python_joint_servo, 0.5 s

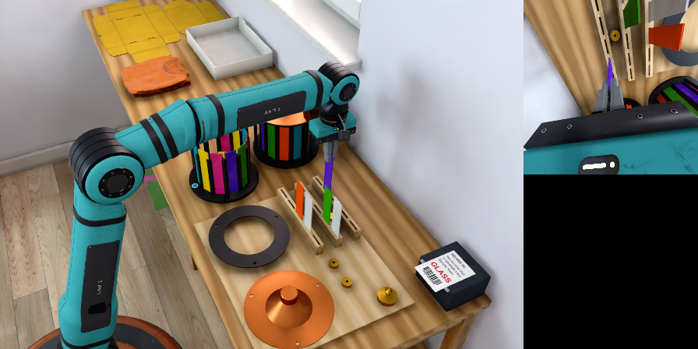R joints 3 13 83 0 84 -84, 787 -35 174, 0 0 -100, -99 16 0, 2. Camera 84 -806 1072, 39 62 -68, 83 -56 -3
arm.servo_j([0.049, 0.219, 1.450, 0.003, 1.471, -1.462])
arm.gripper.move(0.002)

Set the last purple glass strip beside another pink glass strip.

arm.servo_j([-0.030, 0.179, 1.293, 0.005, 1.669, -0.993])
arm.gripper.move(0.000)
